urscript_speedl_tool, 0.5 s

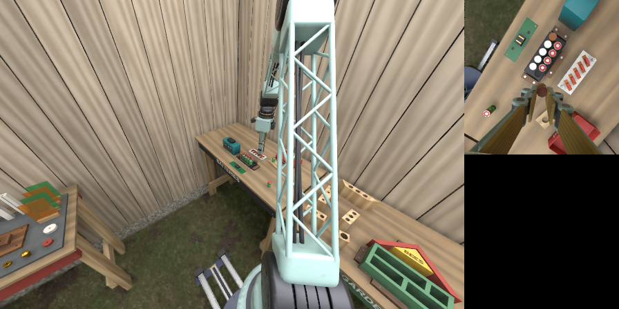R 195 601 845, 0 100 0, 44 0 90, 21. Base. Camera 740, 0 60 80, 100 0 0

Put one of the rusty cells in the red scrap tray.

speedl(in_tool([-0.197, 0.122, 0.025, 0.00, 0.00, 0.00]), a=5)
rq_move(255)
set_base([0.000, 0.000, 0.000])
